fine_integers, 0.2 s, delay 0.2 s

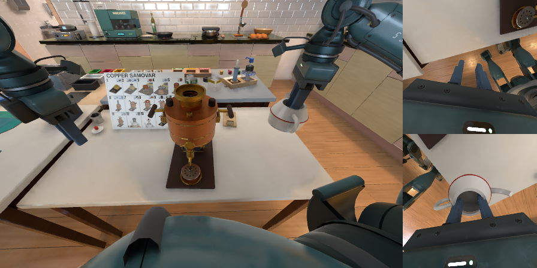R 358 -374 303, 0 0 -100, 82 -57 0, 35. L 418 200 282, 0 0 -100, -69 -72 0, 28. Base. Head -17 43. Camera 109 -24 509, 70 -21 -68, -29 -96 0
35778,-37402,30328,27830,14497,-49,3483,41799,19986,28230,-29150,11697,-69,2757,0,0,0,-2926,7522

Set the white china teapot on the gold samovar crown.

38994,-33141,33551,25210,18743,-23,3759,41761,20019,28250,-29157,11701,-75,2757,-1,-2,0,-2922,7521
